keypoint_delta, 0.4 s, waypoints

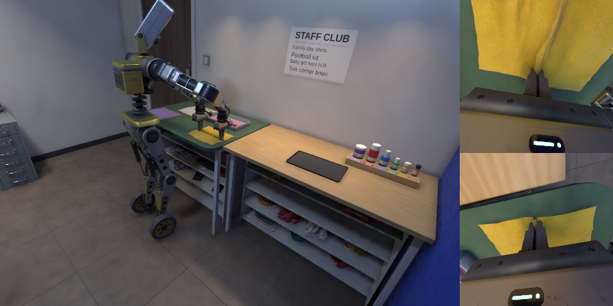R -15 637 1400, 1 100 0, -63 0 -78, 2. L -170 637 1536, 1 100 0, -63 1 -78, 3. Base. Camera 1451, 3 47 88, 100 -6 0

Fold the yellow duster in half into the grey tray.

R502477501496501496501501503 L499477499504501505499500498 B500500500
